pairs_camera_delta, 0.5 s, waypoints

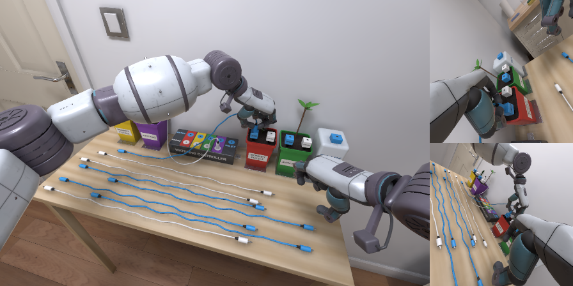R 234 128 489, 4 59 81, -37 -74 56, 35, tips 23 20 140, 23 97 142, 9 55 93. L 137 -54 687, 2 56 83, -100 8 -3, 0, tips 23 -46 133, 27 -74 135, 9 -56 78. Base. Camera 578, 2 -76 -65

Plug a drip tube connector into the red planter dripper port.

R: position x=-64 y=-27 z=+12 rotation rx=-2.6 ry=-4.6 rz=+4.5 grip=-19 thumb thumb_x=+1 thumb_y=+13 thumb_z=-6 index index_x=+3 index_y=-13 index_z=-7 middle middle_x=+0 middle_y=+0 middle_z=+0 | L: position x=-4 y=-8 z=-23 rotation rx=-0.1 ry=-0.1 rz=-0.1 grip=+13 thumb thumb_x=+2 thumb_y=+11 thumb_z=+1 index index_x=-1 index_y=-7 index_z=+0 middle middle_x=-1 middle_y=+1 middle_z=+16 | base forward=+0 left=+0 turn_left=+0.0
